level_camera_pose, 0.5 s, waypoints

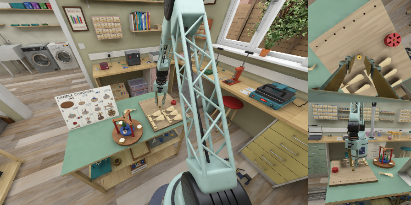R 60 682 783, 0 100 0, 97 0 -26, 42. Base. Camera 758, 0 65 76, 100 0 0
R515671446500600500597500474042 B500500500

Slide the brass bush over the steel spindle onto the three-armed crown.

R515678446
